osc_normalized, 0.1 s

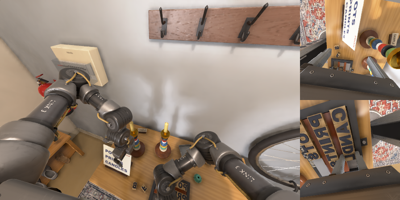R 225 -61 32, 0 0 -100, -99 16 0, 33. L 353 165 231, 0 0 -100, 97 -25 0, 110. Base. Camera 154 -16 827, 74 16 -66, 19 -98 -2

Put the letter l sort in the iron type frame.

[0.002, -0.001, 0.003, 0.007, 0.014, 0.000, 0.22, 0.000, 0.000, 0.000, 0.000, 0.000, 0.000, -0.99, 0.000, 0.000, 0.000]
